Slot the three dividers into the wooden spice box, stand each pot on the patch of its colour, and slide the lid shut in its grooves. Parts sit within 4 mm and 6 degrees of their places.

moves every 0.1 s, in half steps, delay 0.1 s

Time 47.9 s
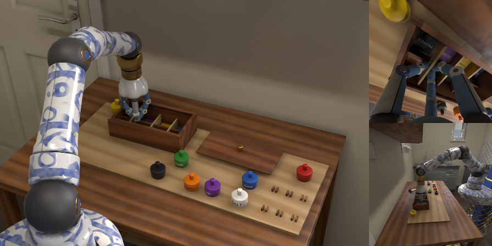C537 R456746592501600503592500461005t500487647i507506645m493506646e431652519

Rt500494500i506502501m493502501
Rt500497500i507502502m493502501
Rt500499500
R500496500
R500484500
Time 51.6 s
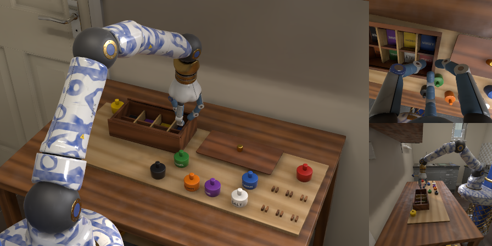C537 R495734573493599516566516427022t500481647i516510647m484510647e450641507

R597502450505534504500
R597502450507534504500
R599502450508534502500
R599502450508534502500
R599502450508534502500
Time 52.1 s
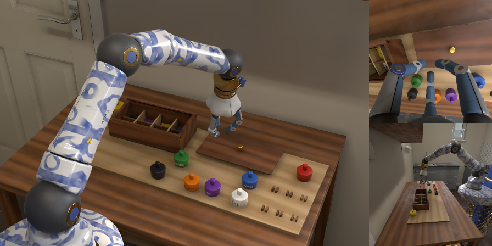C537 R522735559496597523538523411022t500481647i516510647m484510647e463642502

R599502448507536504500
R599500450508536502500
R599502450508534502500
R597502450508534502500
R599502450508534502500
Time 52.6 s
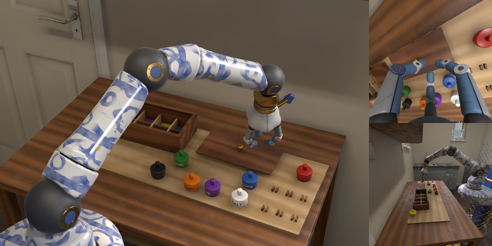C537 R549735546501595530507530405022t500481647i516510647m484510647e477649497

R596504452506526502500
R594510453504518501500
R574522462502510501500
R551530476502504499500
R526528489
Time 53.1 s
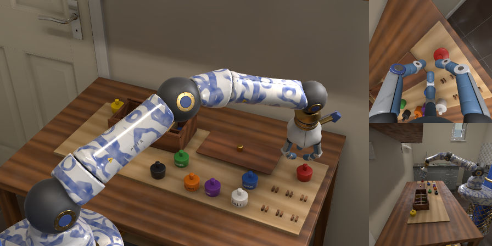C537 R573738534505594533486534407022t500481647i516510647m484510647e493663489

R509520497
R500508500
hold
hold
R500500500
